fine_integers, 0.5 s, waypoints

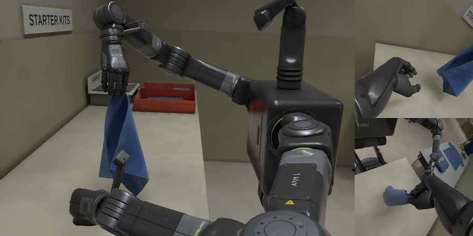R 476 -71 393, 10 -20 -98, -42 88 -22, 0, tips 18 38 125, 22 52 126, 4 50 125, -13 47 122, -27 49 109. L 475 171 181, -5 -86 -50, -100 6 0, 28, tips 15 -25 124, 21 -69 125, 4 -68 125, -12 -69 122, -27 -71 109. Base. Camera 265 851 602, 4 -96 -29, -100 -5 4
47597,-7148,39265,-6744,29988,-3358,0,1792,3766,12529,2248,5154,12603,410,4996,12511,-1281,4653,12154,-2722,4920,10918,47520,17070,18072,15280,-16246,8858,2829,1505,-2523,12444,2067,-6864,12524,405,-6838,12507,-1236,-6870,12164,-2719,-7065,10936,0,0,0

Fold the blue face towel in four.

47217,-7124,39296,-9075,29216,-3299,0,1793,6389,11426,1971,3684,12025,453,4450,12249,-1280,4647,12154,-2727,4940,10920,47537,17077,18067,15279,-16245,8863,2805,1520,-2518,12441,2064,-6870,12522,408,-6844,12504,-1234,-6875,12160,-2727,-7080,10937,-4,-2,0
